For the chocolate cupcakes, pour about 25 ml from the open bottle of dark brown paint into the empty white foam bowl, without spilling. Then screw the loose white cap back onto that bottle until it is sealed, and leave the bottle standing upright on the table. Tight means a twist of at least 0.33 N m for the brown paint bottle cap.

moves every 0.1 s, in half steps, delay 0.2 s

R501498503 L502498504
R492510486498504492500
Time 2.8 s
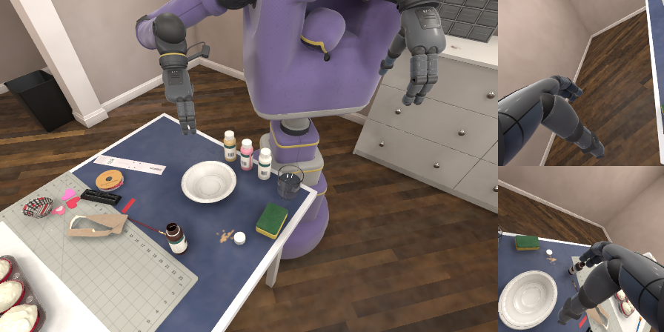C547 R461599388500600501516501401082t517489604i526592607m507592607e420576472 L568559360500600500483499599082t517511604i526408607m507408607e637526406

R481532459498512480500
R467550437497520470500
R459562422495524464500
R457568419494524461500
R457568419494524461500
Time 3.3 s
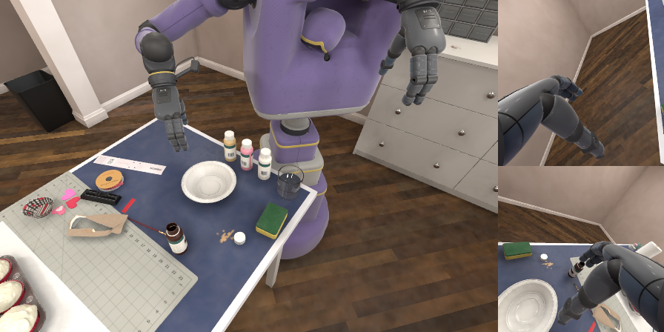C547 R456607378517599499506498400082t517489604i526592607m507592607e421580471 L568559361500600501483499599082t517511604i526408607m507408607e637526406

R455568417494526461500
R456570416494526461500
R459568418494526461500
R461566423494524461500
R464560430495522466500
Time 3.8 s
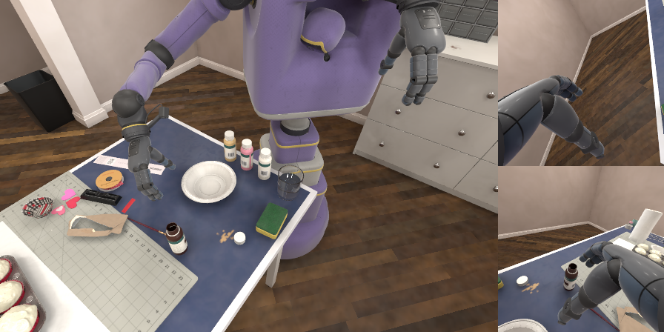C547 R445627354550586487481496402082t517489604i526592607m507592607e427589459 L568559361500600501483499599082t517511604i526408607m507408607e637526406

R469550440496518472500
R481534459496514481500
R493514481498508492500
hold
hold
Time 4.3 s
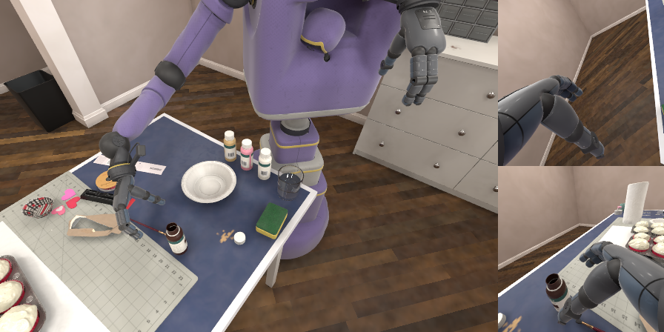C547 R438640338567570475465500406082t517489604i526592607m507592607e438598441 L568559360500600501483499599082t517511604i526408607m507408607e637526406

hold
R501498503
R503500502t500504501i500495500m500495500
R525516502t500511501i500488500m500488500
R548534499i500488500m500488500
R555544495t500506500i500495500m500495500
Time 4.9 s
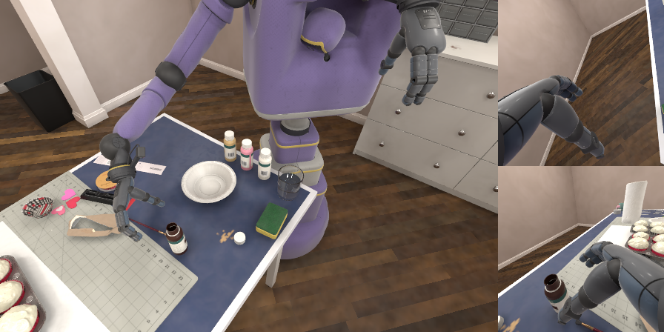C547 R438640338567570475464500407082t517490604i526591607m507591607e439598440 L568559361500600501483499599082t517511604i526408607m507408607e637526406

R548542488t500502500i500499500
R538534488t500509501i500494500m500497500
R529524492t500504501i500498500m500499500
R517510496t500508500i500495500m500497500
R506502501t500497500i500501500m500501500
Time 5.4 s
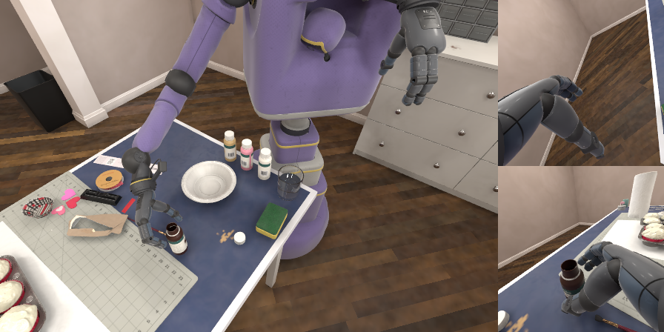C547 R449651336567570475464500407063t517502606i526580607m507580607e446603438 L568559361500600501483499599082t517511604i526408607m507408607e637526406

Ri500501500m500501500
R501496503
hold
hold
R501494503
